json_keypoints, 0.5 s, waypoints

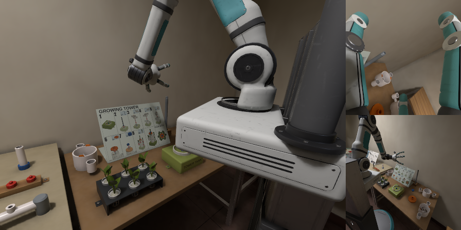R 542 -213 1203, 40 -91 -7, -92 -40 1, 158, tips 0 -90 147, 85 -28 147, 53 73 147, -53 73 147, -85 -28 147. Base. Camera 12 488 1254, 47 -83 -30, -86 -51 5
{"arm": {"points": [493.7, -103.1, 1211.8, 623.1, -177.2, 1202.4, 459.9, -248.5, 1204.0], "thumb": [0.0, -89.8, 146.7], "index": [85.5, -27.9, 146.7], "middle": [52.8, 72.8, 146.7], "ring": [-52.8, 72.7, 146.7], "little": [-85.5, -27.9, 146.7]}, "base": [0.0, 0.0, 0.000]}

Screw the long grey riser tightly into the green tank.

{"arm": {"points": [494.6, -98.1, 1211.9, 624.1, -172.2, 1202.6, 460.9, -243.5, 1204.5]}, "base": [-2.9, -10.3, 0.000]}
